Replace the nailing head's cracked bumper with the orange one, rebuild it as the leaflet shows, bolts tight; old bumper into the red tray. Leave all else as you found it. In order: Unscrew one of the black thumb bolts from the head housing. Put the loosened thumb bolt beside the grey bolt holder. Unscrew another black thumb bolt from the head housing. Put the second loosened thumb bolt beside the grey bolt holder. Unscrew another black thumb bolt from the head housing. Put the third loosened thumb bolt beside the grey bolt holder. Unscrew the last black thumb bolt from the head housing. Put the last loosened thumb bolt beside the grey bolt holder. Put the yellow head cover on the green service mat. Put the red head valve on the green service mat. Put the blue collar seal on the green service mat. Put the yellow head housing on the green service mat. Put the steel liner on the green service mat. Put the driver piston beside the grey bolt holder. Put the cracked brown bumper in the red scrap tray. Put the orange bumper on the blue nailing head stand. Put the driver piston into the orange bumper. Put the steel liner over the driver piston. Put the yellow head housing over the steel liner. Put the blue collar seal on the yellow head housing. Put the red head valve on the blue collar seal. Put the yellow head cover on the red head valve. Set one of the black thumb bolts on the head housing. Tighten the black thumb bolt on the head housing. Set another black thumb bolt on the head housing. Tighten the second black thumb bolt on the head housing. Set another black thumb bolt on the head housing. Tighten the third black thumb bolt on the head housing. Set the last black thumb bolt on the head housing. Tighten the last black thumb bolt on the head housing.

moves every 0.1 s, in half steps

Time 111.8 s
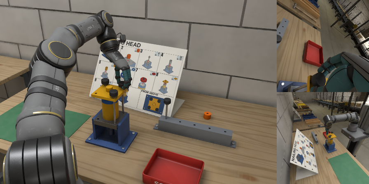C528 R491600446500600500556500417031t512517604i520561606m506561605e455559391

R500500500500496500500t500506500i500493500m500495500
R500498500500492500500t500506500i500493500m500495500
R500498500500484500500t501500500i500495500m500494500
R502498499500462500500t500503499i500496499m500498499
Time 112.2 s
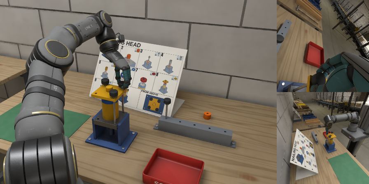C528 R491599446500600500561500421023t513520605i520556607m506556606e454558390

R502500499500436500500t501510498i499493498m500496498
R501498502500404500500t501517496i499491497m499494497
R501498502500376500500t501518495i499490497m499493497e419416412
R502496499500360500500t501516495
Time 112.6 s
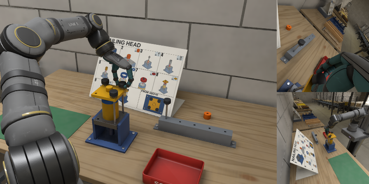C528 R491600446499600500594500467020t512522604i521555606m505556605e442548381

R502498499502352499500
R502498499502352499500
R502498499500352500500
R501500497500360500500
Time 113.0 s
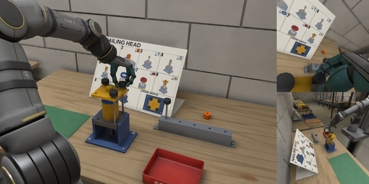C528 R491600446500600499585501552020t513522604i521555606m505555605e443530362

R499502498500366500500
R499500498501378502500
R502498499501388502500
R502498499501398502500
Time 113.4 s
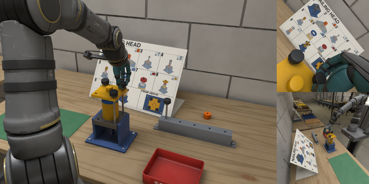C528 R491600446500600499530501595020t513523604i521555606m505556605e462521353

R502498499501396502500
R500498500501390502500
R500498500502382503500
R500498500502370503500
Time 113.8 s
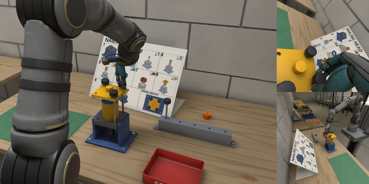C528 R491600446501600499465501594020t513523604i521555606m504556605e472522356

R501498502502360503500
R501498502500354504500e556570593
R500498500499354503500
R500498500499354503500
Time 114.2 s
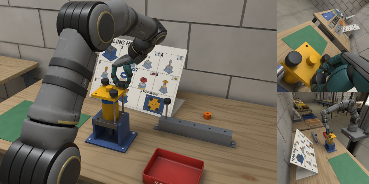C528 R491599446501600500406501535020t513522604i521555606m505555605e481532370

R500498500499358503500
R502498499498376501500
R501498497498404501500i497490496m501495498
R501498497500444500500
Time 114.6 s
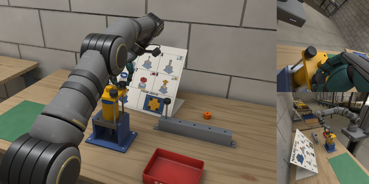C528 R491599446500600500406500466020t514522604i520555606m505555605e487551384

R501498497500474500500
hold
Rt499513497i499491498m500496499
Rt499511497i499492498m500497499
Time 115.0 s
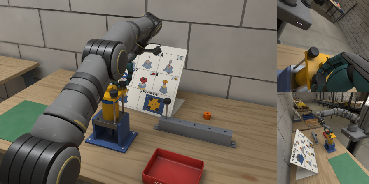C528 R491599446500600500408500460021t513522604i520555605m505555605e487555386

R502498499498504501500t499507498i499495499m500498499
R502498499498516501500t500502500i500499500m500499500
R500498500500538500500t501500500i500501500m500501500
R500498500500576500500t501499500i500501500m500501500
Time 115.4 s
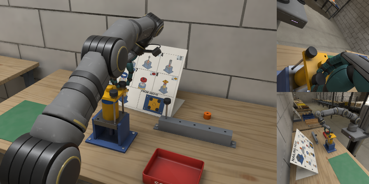C528 R491599446500600500404500473024t513520605i520557606m505557605e487553385

R500498500500610500500t501499500i499502500m500502500
R502498499500630500500t501498500i499502500m500503500e467386414
R501498497500638500500t501497500i500503500m500503500
R502498496502640499500
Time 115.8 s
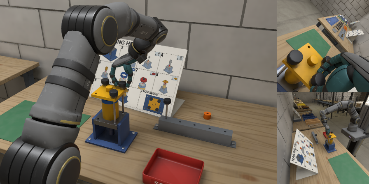C528 R491599446500600499411500546029t513518605i519559606m505559605e483535372

R503498498502640499500
R503498498500640500500t499500500m500501500
R502498499500634500500i500501500
R502498499500622500500m500501500
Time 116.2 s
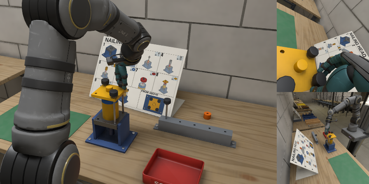C528 R491600446500600499474501596031t513517605i520561606m505560605e473523357

R500498500502608499500
R500498500502598499500
R499498503501594497500
R499498503501592497500
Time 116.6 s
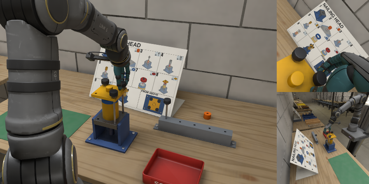C528 R491600445499600499533501595031t513517605i520561606m505561605e465520352

R500498504501598497500e414518525
R502498503501612497500
R503494505500626496500
R502492503500636496500
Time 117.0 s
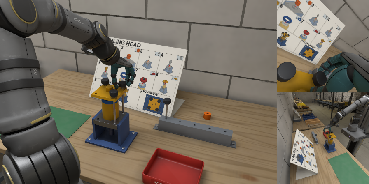C528 R491600446498600500579502562031t513517605i520561606m505561605e450525358

R502494503500640496500
R501496502498640497500
R500500500498640497500
R498502501496638498500
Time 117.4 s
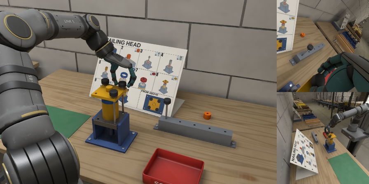C528 R492599446500600502596501473031t513517605i520561606m505561605e440540374

R497502499497632499500
R499502498496614500500
R501502497497588502500
R501502497497550502500
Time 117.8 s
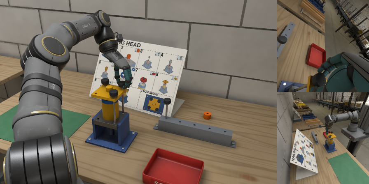C528 R491599446500600501561501421031t513517605i520561606m505561605e452555388

hold
R499500498498506501500
R501500497
hold
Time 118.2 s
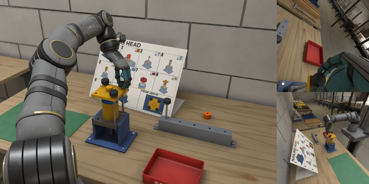C528 R491599446500600500556500417031t513517605i520561606m505561605e456558390

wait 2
R500498500500498500500t500505500i500493499m500496500
R500498500500496500500m500495500
R502498499500492500500t500505500i500494500m500495500
R502500499500484500500t500502500i500499500m500495500
